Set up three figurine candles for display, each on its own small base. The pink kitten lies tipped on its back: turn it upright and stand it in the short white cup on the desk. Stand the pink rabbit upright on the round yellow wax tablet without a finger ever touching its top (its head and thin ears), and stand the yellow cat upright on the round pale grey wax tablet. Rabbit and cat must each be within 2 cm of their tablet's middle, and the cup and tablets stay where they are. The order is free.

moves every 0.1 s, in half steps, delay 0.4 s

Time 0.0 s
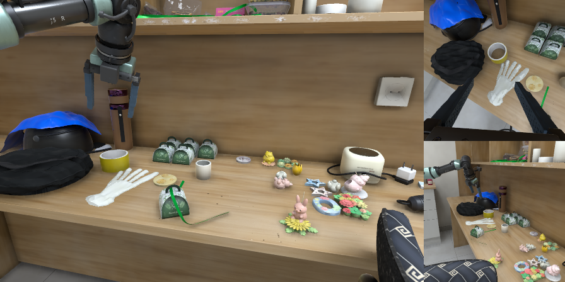C518 R438529395469585542595526518080e412490311

hold
R500506500
R500518500e500518500
R500534500e500536500
R500544500e500542500
R500548500e499540498
R500546500e499540498
R500542500e499540498
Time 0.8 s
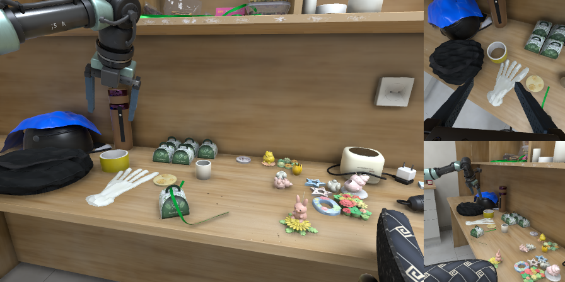C518 R438532395469585542595526518080e412491311

R500538500e500540500
R500534500e500540500
R500524500e501540502
R500510500
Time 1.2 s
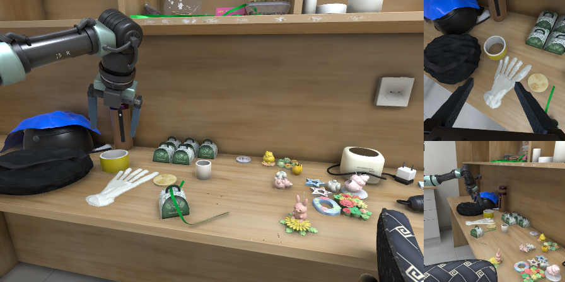C518 R438543395469585542595526518080e412500310

R500502500
hold
hold
hold
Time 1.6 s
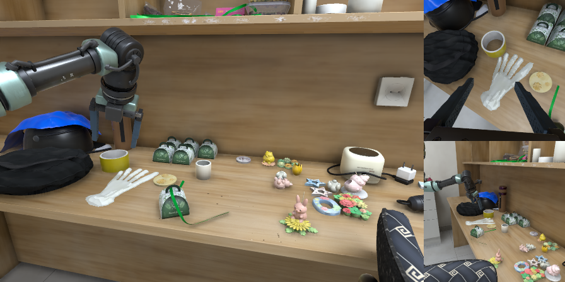C518 R438549395469585542595526518080e412509311

R527502507500510497500
R556502516503520493500
R579502524506526491500
R594502528507532490500
R600502529506534488500
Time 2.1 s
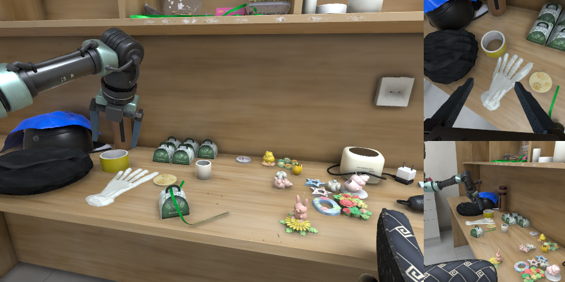C518 R439549396470585543595525517080e412510311

R602502528506534488500
R602502528508536487500
R602502528508536487500
R600502526506534488500
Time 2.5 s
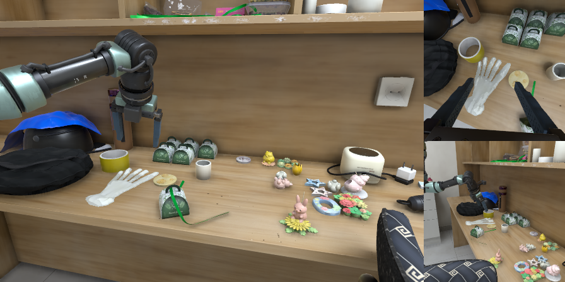C518 R458550401486585551598519497080e415511317

R600502526506534488500
R600502526506536488500
R600502526506536488500
R601500523507534485500
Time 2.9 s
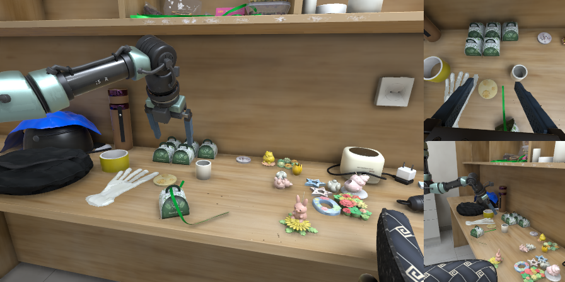C518 R480550407508582556595511471080e420511323

R601500523507534485500
R598500523506534488500
R592500522506532488500
R573500516506526491500e515486551
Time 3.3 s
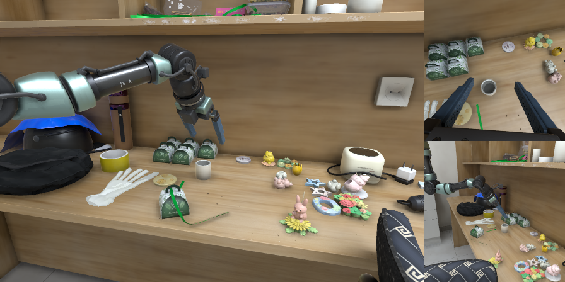C518 R503550412529578555585505448080e427510331

R550500511504518495500e499488550
R521502509502510496500e497494530
hold
hold
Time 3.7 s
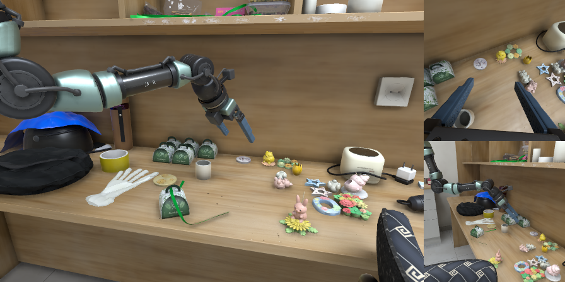C518 R524550417549572549570501429080e433507341

hold
hold
Re494498509
Re488496518
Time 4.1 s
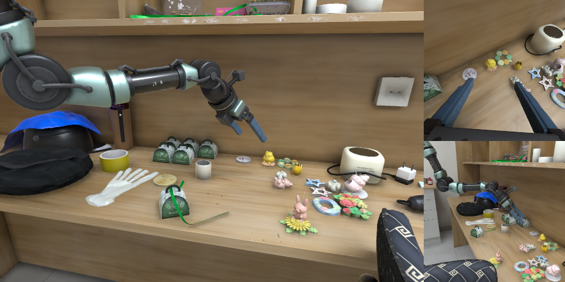C518 R529551418554571546565500424080e433507345

Re485494523
R500500500e484494526
Re484492529
Re483490532
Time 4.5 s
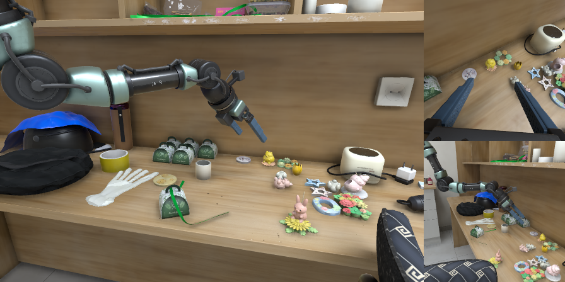C518 R529550418554570546565500424080e432506347

Re481486536
Re482484540
Re482480543
Re482474547
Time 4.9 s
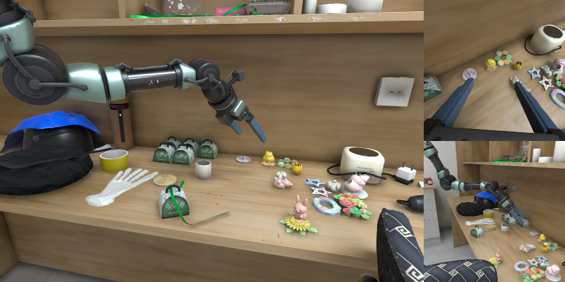C518 R529550418554570547565500424080e428504353

Re485470551
R500500500e487466551
R502500499e490462551
Re494458554
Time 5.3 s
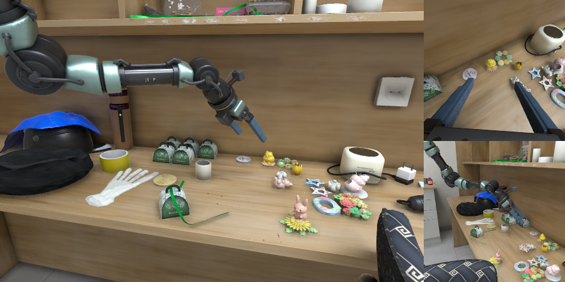C518 R529550418554570547565500424080e424500362

Re497454551
Re502450548
Re508448546
Re513446542
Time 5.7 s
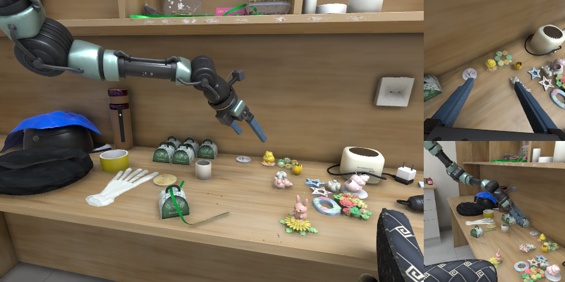C518 R529551418554570547565500424080e422492374

R500500500e510462527
Re505484511
hold
hold
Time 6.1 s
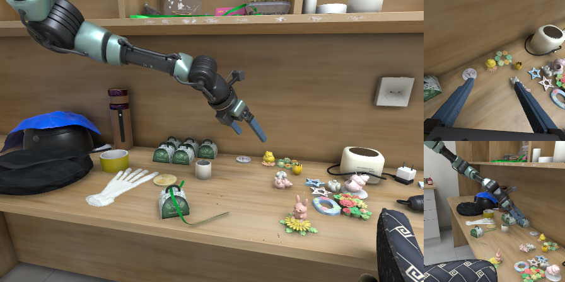C518 R529551418554570547565500424080e424481383

hold
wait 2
Re498504504
hold
R500498500e496508505
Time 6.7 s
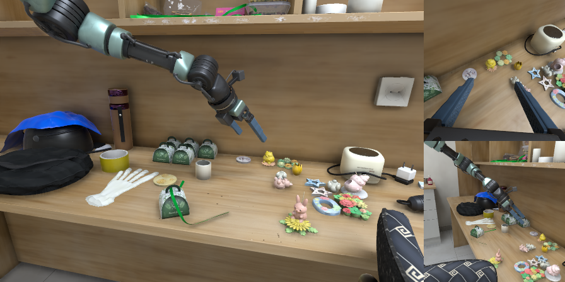C518 R529551418554571546565500424080e424478385

Re495510506
Re495512506
Re495510506
Re496512508
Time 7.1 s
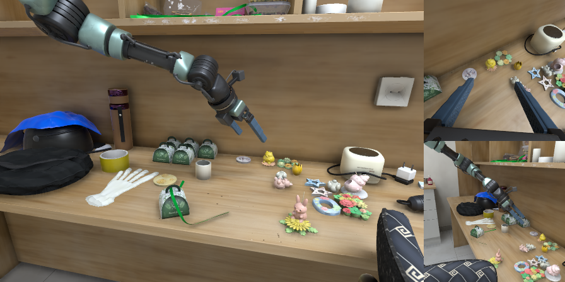C518 R529550418554571546565500424080e424480386

Re494514509
Re494514509
Re494516509
R500498500e494518509
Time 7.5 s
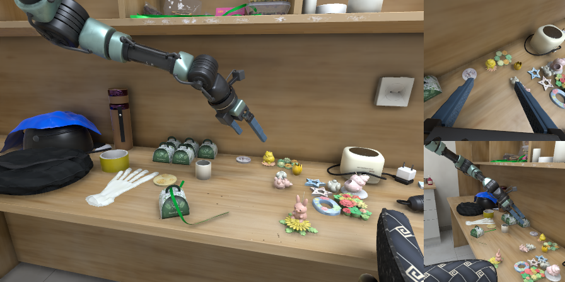C518 R529550418554571546565500424080e423482387

Re494518509
Re495518511
Re495520511
Re495520511
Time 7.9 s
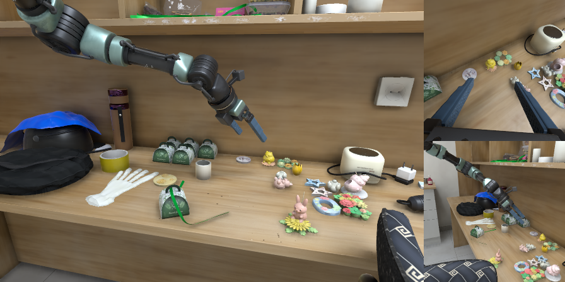C518 R529550418554571546565500424080e422486389

Re497520510
Re497520510
Re497520510
Re497520510
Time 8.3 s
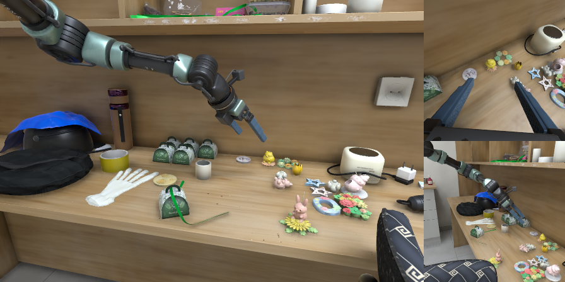C518 R529550418554571546565500424080e421490391

Re499520508
Re499520508
Re499520508
Re500522507
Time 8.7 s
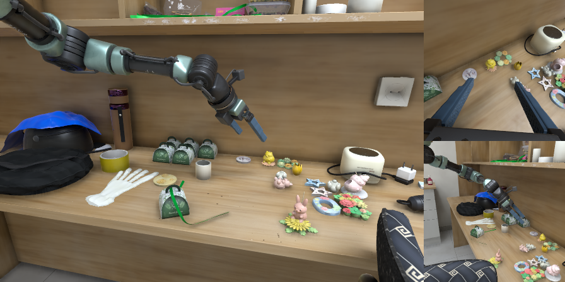C518 R529550418554571546565500424080e420494393

Re499520506
Re499518506
Re499518506
Re501518504
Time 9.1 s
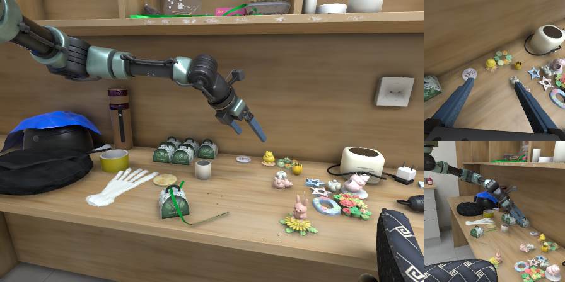C518 R529550418554571546565500424080e420498395

Re501516504
Re501516504
Re501518504
Re501518504
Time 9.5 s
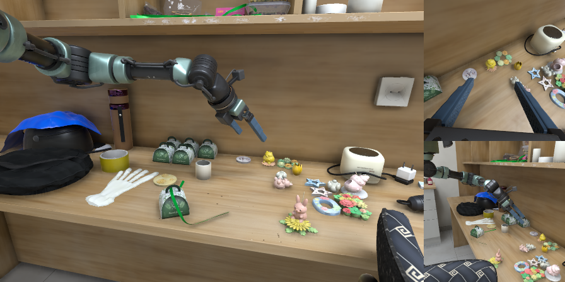C518 R529550418554571546565500424080e419504396

Re501518504
Re502520503
R500502500e502520503
Re501516502
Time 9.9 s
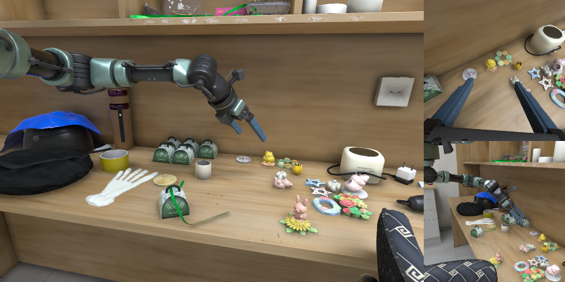C518 R529550418554571546565500424080e420507397

Re501512502
Re501510502
Re501512502
hold
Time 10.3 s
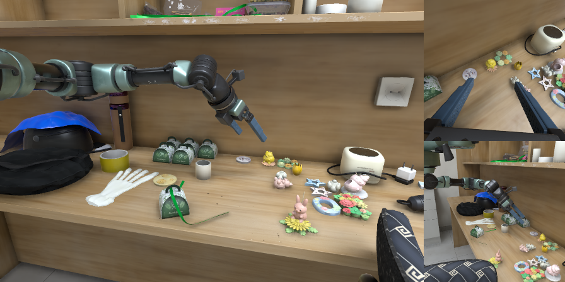C518 R529550418554571546565500424080e420511398

Re503508500
hold
hold
Re500506500
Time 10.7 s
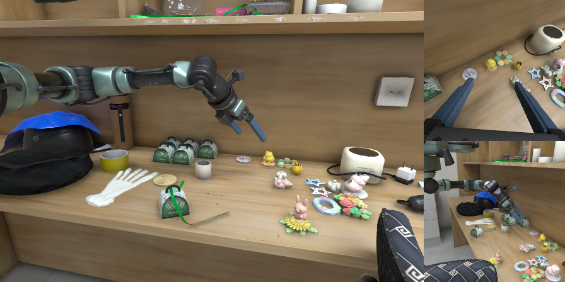C518 R529550418554571546565500424080e420513398

hold
hold
hold
hold
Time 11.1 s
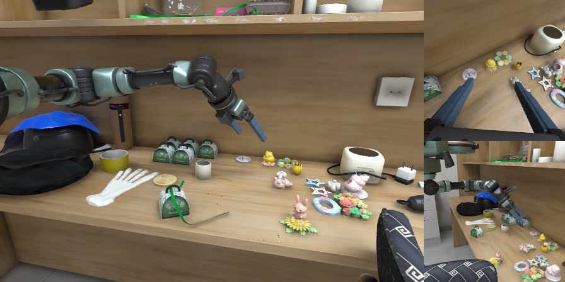C518 R529550418554571546565500424080e420514398

Re500492500
Re497470502
Re493450500
Re496446498
Re501440494
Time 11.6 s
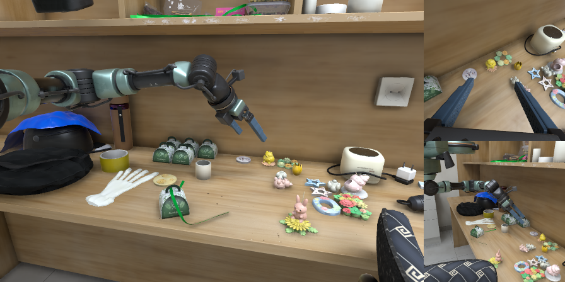C518 R529550418554571546565500424080e420515398

hold
Re500480497
hold
hold
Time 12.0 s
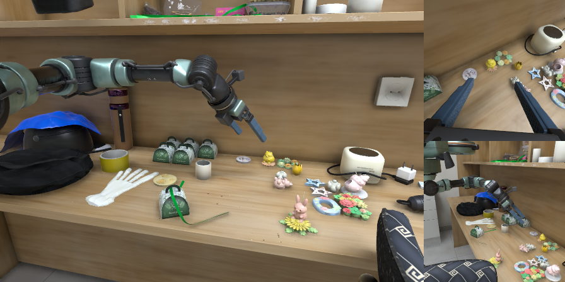C518 R529550418554570546565500424080e420506398

hold
R512514513498498501478
R524528527497496502500
R534540540497494502500
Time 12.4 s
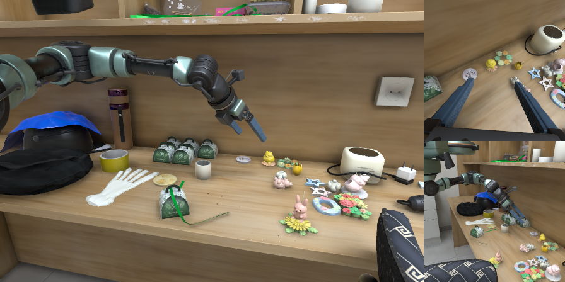C518 R529550418554571546565500424080e420500397

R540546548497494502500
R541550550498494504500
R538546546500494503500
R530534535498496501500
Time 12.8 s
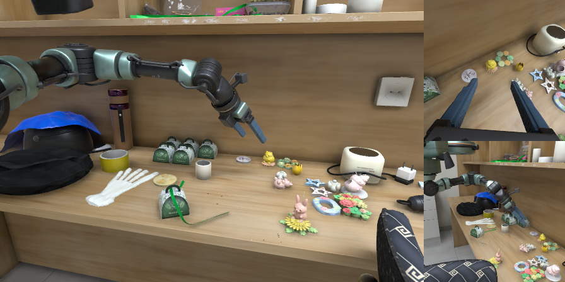C518 R532555422552572546567500426058e426503398

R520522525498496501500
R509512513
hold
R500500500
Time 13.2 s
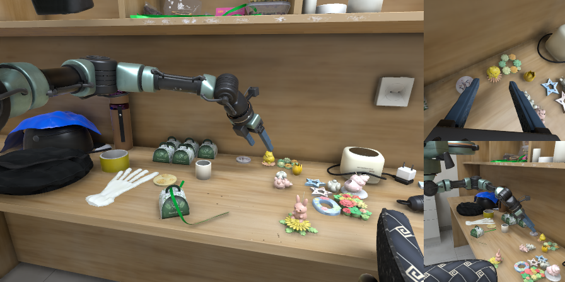C518 R541565432548574547570500429058e437510396

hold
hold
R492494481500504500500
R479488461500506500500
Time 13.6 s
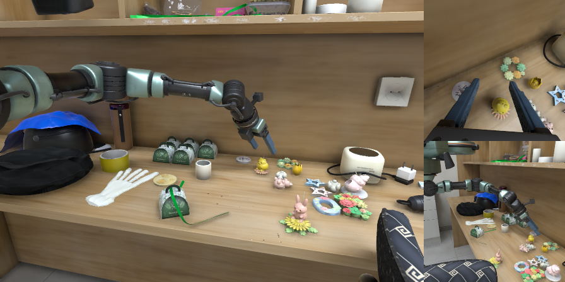C518 R543567434547575547571500430058e439511396

R469490446500508500500
R467498440500508500500e456488507
R476512456500506500500e471492504
R487522475500504500500e487508502
